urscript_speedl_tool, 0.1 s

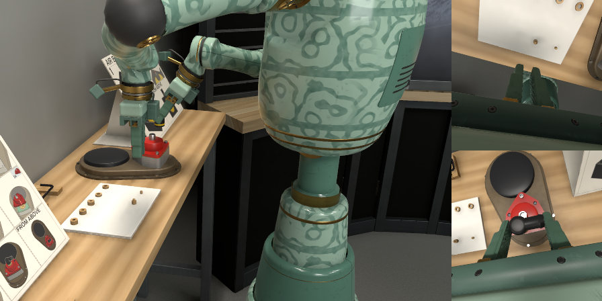R -155 410 1279, -54 84 8, 15 0 99, 48. L -176 413 1028, 0 100 -1, 10 1 100, 12. Base. Camera 1422, 1 37 93, 100 -4 0

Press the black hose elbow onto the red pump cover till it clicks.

speedl(in_tool([0.046, 0.003, 0.080, 0.00, 0.00, 0.00]), a=5) # right
rq_move(166) # right
speedl(in_tool([0.000, 0.000, 0.000, 0.00, 0.00, 0.00]), a=5) # left
rq_move(226) # left
set_base([0.000, 0.000, 0.00])
